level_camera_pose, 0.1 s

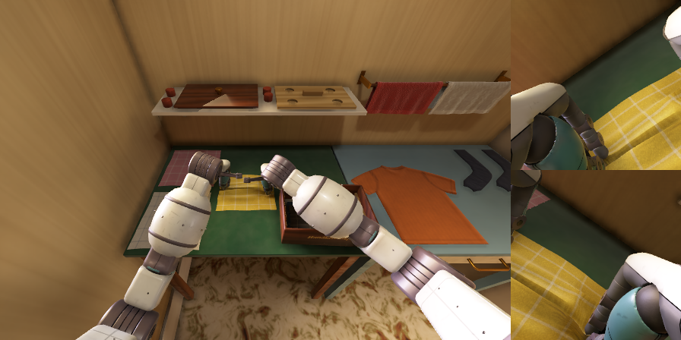R 50 657 532, 1 100 1, 0 -1 100, 0, tips 19 39 152, 27 56 152, 7 55 152. L -129 642 538, -1 100 1, 0 1 -100, 0, tips 20 -50 152, 31 -64 155, 5 -63 154. Base. Head 0 46. Camera 683, 0 72 70, 100 0 0
R513664383501600501500499600000t500500500i500500500m500500500 L468660385499600501500501400000t500500500i500500500m500500500 B500500500 E500500

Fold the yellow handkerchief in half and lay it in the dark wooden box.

Rt503508498i503505500m499510501 L468661385499600501500501400006t500509501i501491501m500490501
